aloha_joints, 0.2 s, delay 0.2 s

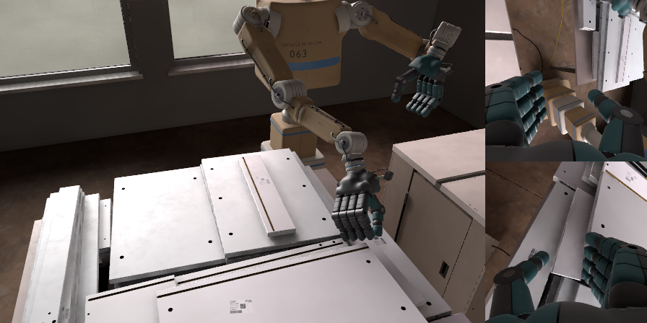R joints 57 -1 34 -12 -48 89, 836 -112 870, 67 -7 -74, 28 -90 33, 70, tips 0 -49 180, 43 47 183, 14 47 183, -14 47 183, -43 47 183. L joints 20 59 120 -89 96 -50, 439 266 1061, 14 -49 -86, -7 -87 48, 90, tips 0 59 180, 43 -56 184, 14 -56 184, -14 -56 184, -43 -56 184. Torso joints 549. Camera 1590 -705 1683, -81 23 -54, 28 96 -1
[0.350, 1.030, 2.094, -1.555, 1.667, -0.869, 0.57, 0.000, 0.059, 0.180, 0.043, -0.056, 0.184, 0.014, -0.056, 0.184, -0.014, -0.056, 0.184, -0.043, -0.056, 0.184, 1.002, -0.019, 0.592, -0.208, -0.846, 1.545, 0.45, 0.000, -0.049, 0.180, 0.043, 0.047, 0.183, 0.014, 0.047, 0.183, -0.014, 0.047, 0.183, -0.043, 0.047, 0.183, 0.549]

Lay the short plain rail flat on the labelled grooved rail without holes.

[0.350, 1.030, 2.094, -1.555, 1.668, -0.869, 0.58, 0.000, 0.059, 0.180, 0.043, -0.057, 0.184, 0.014, -0.056, 0.184, -0.014, -0.056, 0.183, -0.043, -0.056, 0.183, 1.014, -0.025, 0.565, -0.209, -0.832, 1.557, 0.45, 0.000, -0.049, 0.180, 0.043, 0.046, 0.183, 0.014, 0.046, 0.183, -0.014, 0.046, 0.183, -0.043, 0.046, 0.183, 0.549]
